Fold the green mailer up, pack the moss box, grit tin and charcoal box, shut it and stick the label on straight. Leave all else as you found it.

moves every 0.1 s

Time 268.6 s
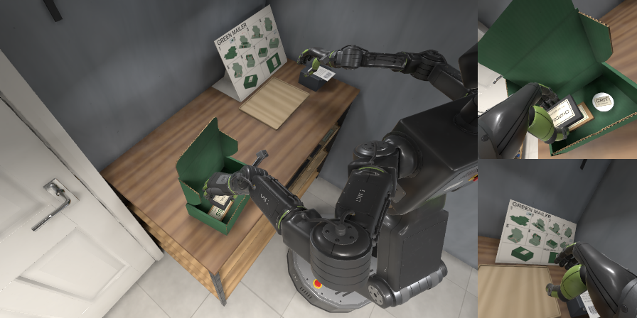C554 R570675494460589521465464586045t515517624i521576625m504577625r488577622l473579609e675650465 L491694358500600500587500450050t514487625i521422625m504422625r487422621l473426609e543609284

L493523505
L493528506
L495527504t501482497
L498527502
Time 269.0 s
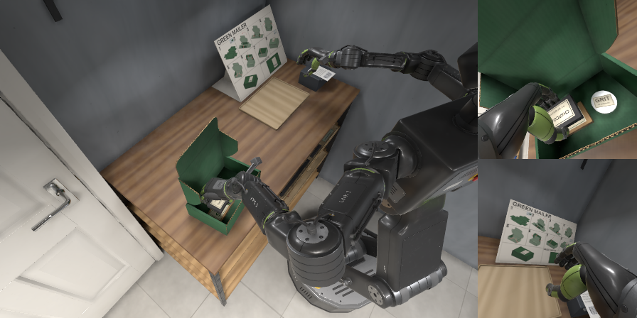C554 R569675494460589521465464586045t515517624i521576625m504577625r488577622l473579609e674650465 L487706361500600500587500450049t514487624i521422625m504422625r487422621l473426609e536616287

L501526500
L503519499
L502513499
L501510499
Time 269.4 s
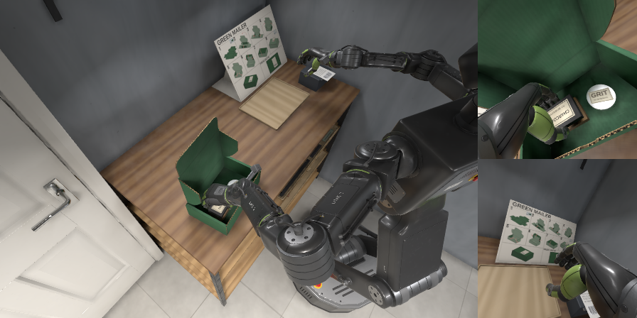C554 R570675494460589521465464586045t515517624i521576625m504577625r488577622l473579609e675650465 L487715361500600500587500450049t514487624i521422625m504422625r487422621l473426609e533622289

L501509499t500486498i500507499m501505499r500502500
Lt500495500i500502500m500502500r500501500
L501500500t500501500i500499500m500499500r500499500l500499500
L502499499t500503500i500497500m500497500r500497500l500496500
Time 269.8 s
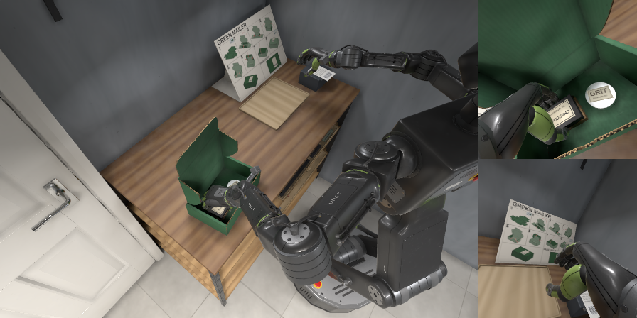C554 R570675494460589521465464586045t515517624i521576625m504577625r488577622l473579609e674650465 L487717361500600500587501450053t514489624i521421626m504421626r487421622l473425609e532623289

Lt500504500i500495500m500495500r500494500l500494500
Lt500509500i500489500m500489500r500490500l500484499
Lt500507500i500491500m500492500
Lt501503500i500495500
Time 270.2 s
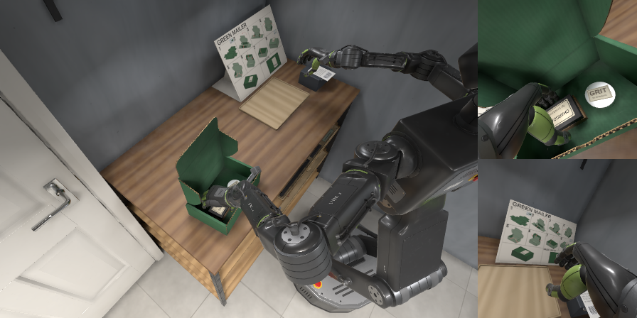C554 R570675494460589521465464586045t515517624i521576625m504577625r488577622l473579609e674650465 L487717361500600500587500450071t514496624i521411626m504411626r487411622l472409608e532623289

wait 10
L500499500
hold
hold
hold
